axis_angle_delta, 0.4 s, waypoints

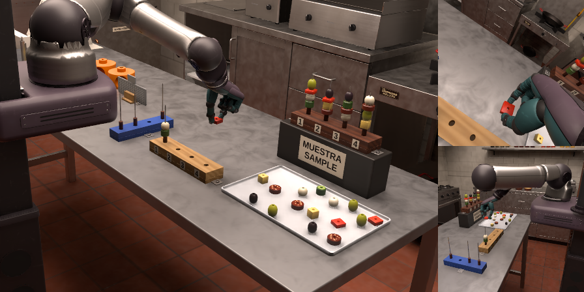R 462 2 140, -4 20 -98, 97 24 1, 10, tips 15 30 124, 15 65 125, 6 45 63, -10 43 57, -22 42 51. Base. Camera -319 -1090 657, 54 74 -41, 82 -57 5

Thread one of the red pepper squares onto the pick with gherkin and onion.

position: -5.4 9.9 2.3; rotation: 0.30 0.53 -0.79 0.8; gripper: 0.0; thumb: 0.1 0.8 -0.2; index: 0.1 -0.9 -0.2; middle: 0.0 0.0 0.0; ring: 0.0 0.0 0.0; little: 0.0 -0.1 0.1
base: 0.0 0.0 0.0
